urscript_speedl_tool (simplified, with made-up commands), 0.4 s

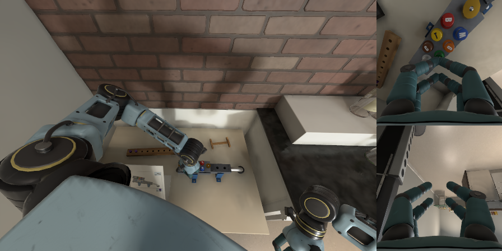R 300 554 -90, -14 76 -63, 98 0 -22, 26, tips 18 -21 131, 19 21 131, -19 20 131, -19 -21 131. L 0 638 219, -5 100 5, 62 7 -79, 0, tips 18 4 127, 19 -5 127, -19 -5 127, -19 4 127. Base. Camera 1617, 0 80 60, 100 0 0

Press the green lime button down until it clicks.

right: speedl(in_tool([-0.002, 0.000, 0.001, 0.00, 0.00, 0.00]), a=5)
right: rq_move(196)
right: set_thumb([0.000, 0.000, 0.000])
right: set_index([0.000, 0.000, 0.000])
right: set_middle([0.000, 0.000, 0.000])
right: set_ring([0.000, 0.000, 0.000])
left: speedl(in_tool([-0.001, 0.002, 0.015, 0.00, 0.00, 0.00]), a=5)
left: rq_move(255)
left: set_thumb([0.002, -0.004, -0.001])
left: set_index([0.000, 0.004, -0.005])
left: set_middle([0.000, 0.010, -0.005])
left: set_ring([0.000, -0.008, -0.006])
set_base([0.000, 0.000, 0.000])
